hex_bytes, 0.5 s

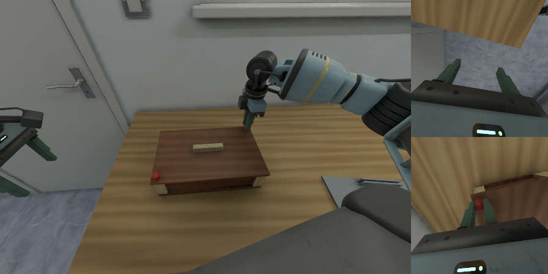R 156 365 432, 0 100 0, 9 0 -100, 19. L -383 295 180, 0 100 -1, 8 -1 -100, 81. Base. Head -18 45. Camera 487, 0 71 71, 100 0 0

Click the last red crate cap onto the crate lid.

7FE7FF85C800800800FFF800800800800800800436800800800800800
